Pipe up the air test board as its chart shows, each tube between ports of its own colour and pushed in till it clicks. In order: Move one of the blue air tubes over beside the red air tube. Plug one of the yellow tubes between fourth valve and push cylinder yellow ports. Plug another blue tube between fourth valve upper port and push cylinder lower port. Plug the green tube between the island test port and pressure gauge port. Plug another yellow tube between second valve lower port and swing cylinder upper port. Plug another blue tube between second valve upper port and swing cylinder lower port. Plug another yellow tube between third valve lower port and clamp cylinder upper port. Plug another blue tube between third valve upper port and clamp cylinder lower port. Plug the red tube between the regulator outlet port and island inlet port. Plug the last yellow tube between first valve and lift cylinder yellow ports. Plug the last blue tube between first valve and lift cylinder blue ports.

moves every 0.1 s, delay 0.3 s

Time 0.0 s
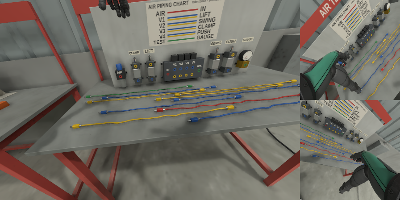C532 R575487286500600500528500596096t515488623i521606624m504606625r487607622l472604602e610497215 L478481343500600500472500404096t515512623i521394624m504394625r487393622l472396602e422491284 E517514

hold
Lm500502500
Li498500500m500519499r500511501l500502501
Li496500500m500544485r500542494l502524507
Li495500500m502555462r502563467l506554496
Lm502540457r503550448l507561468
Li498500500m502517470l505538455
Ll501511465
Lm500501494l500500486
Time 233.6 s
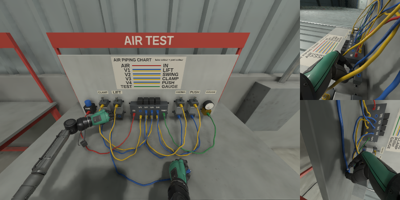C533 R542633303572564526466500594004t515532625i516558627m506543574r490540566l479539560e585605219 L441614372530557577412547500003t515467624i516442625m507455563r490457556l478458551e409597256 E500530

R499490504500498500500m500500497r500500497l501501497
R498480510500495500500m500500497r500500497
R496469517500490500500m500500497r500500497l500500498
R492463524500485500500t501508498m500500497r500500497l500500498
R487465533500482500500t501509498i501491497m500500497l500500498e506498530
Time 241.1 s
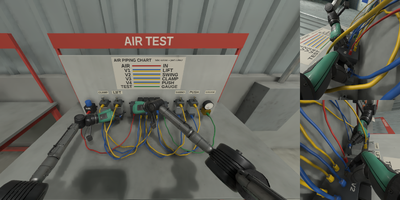C533 R483609384500570571400500501002t520534624i516556625m507545563r490543556l478542551e559583288 L444622380532567566412547496000t503461621i522448625m507455563r490457556l478458551e413593267 E500530

L493484496509498500500t512493500i497507497
L495488500506498500500t512490499
L498494502503499500500i501510497
hold
hold
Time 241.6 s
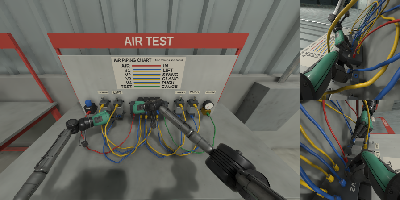C533 R483609385500570571400500501002t520534624i516556625m507545563r490543556l478542551e559583288 L442615373530559575412547499001t506466624i517444626m507455563r490457556l478458551e410597258 E500530

hold
hold
hold
hold
L500502504
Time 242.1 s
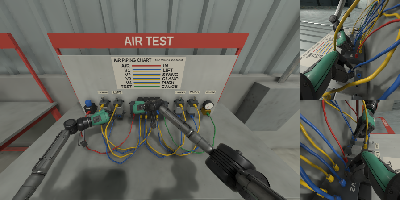C533 R483609384500570571400500501002t520534624i516556625m507545563r490543556l478542551e559583288 L441613373530557577412547500003t510467625i516443626m507455563r490457556l478458551e410597256 E500530

L500503506
L501504506
hold
hold
hold
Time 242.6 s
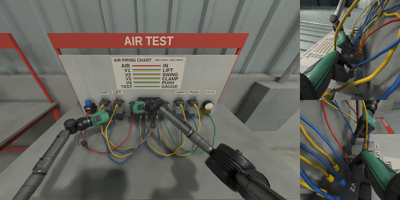C533 R483609384500570571400500501002t520534624i516556625m507545563r490543556l478542551e559583288 L441613373530557577412547500003t511467625i516443626m507455563r490457556l478458551e410597257 E500530

L500503503499501500500
L503510505493502500500
L506516508488503500500
L507518509486503500500
L506516509488503500500t505486496i502512496
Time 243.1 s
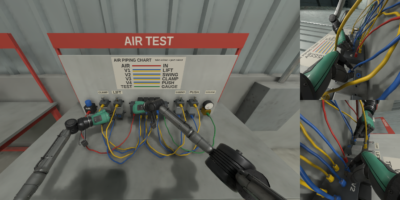C533 R483609384500570571400500501002t520534624i516556625m507545563r490543556l478542551e559583288 L441614374531557576412547500003t511467625i516443626m507455563r490457556l478458551e410597258 E500530

L505513508491502500500
L503509508493502500500t505484496i502514495
L501505508t505487497i501512496
L501503507
hold
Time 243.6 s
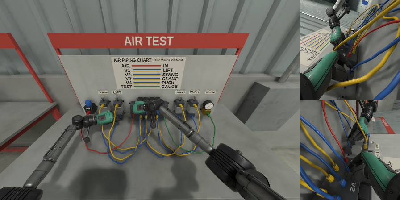C533 R483609384500570571400500501002t520534624i516556625m507545563r490543556l478542551e559583288 L445622376534571562412547496002t511467625i516443626m507455563r490457556l478458551e412593266 E500530

L500501504t505484495i502515495
Lt505482495i503517494
Lt505480494i503518493
Lt506477492i504521491
Lt506475491i504523490
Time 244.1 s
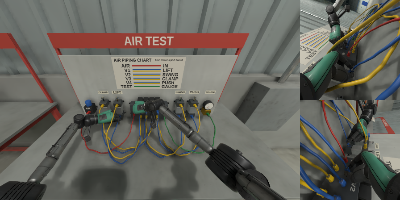C533 R483609385500570571400500501002t520534624i516556625m507545563r490543556l478542551e559583288 L445623377534572560412546495002t511467625i516443626m507455563r490457556l478458551e413592269 E500530

L499502503
L499502505t507476491
L499502508
L500502509t510477492
L500501508
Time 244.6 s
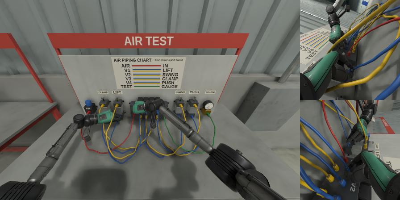C533 R483609385500570571400500501002t520534624i516556625m507545563r490543556l478542551e559583288 L444623378534572561412546495000t509465624i518444626m507455563r490457556l478458551e413592269 E500530

L500500507
L500500508
L499500509
L499499510
L499499510t510477492
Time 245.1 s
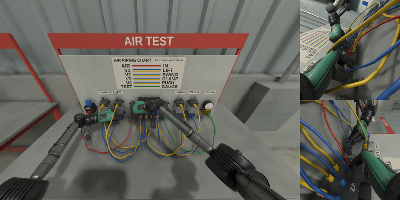C533 R483609385500570572400500501002t520534624i516556625m507545563r490543556l478542551e559583289 L444623379535572560412547495000t510465624i519444626m507455563r490457556l478458551e414591271 E500530

Lt507477492
hold
hold
L500499498502499501500
L499497488505499501500e488510476
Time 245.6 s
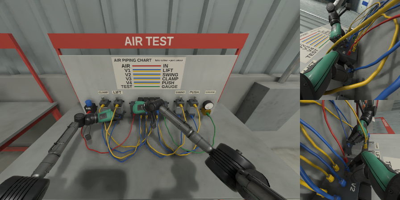C533 R483609385500570572400500501002t520534624i516556625m507545563r490543556l478542551e559583289 L444623380535572560412547495000t509465625i519445626m507455563r490457556l478458551e414591272 E500530

L497491485509498500500e487511471
L494484489512497500500t509479493i501518492e491511473
L494484495512497500500t509485496i500512495e496509480
L495488500510498500500t509487497i500510496
L498494502i500511496
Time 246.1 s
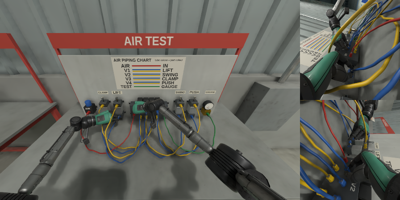C533 R483609384500570571400500501002t520534624i516556625m507545563r490543556l478542551e559583288 L443619375532565569412547497000t507465624i519446626m507455563r490457556l478458551e410594263 E500530

hold
L500501503500500500500
hold
hold
hold
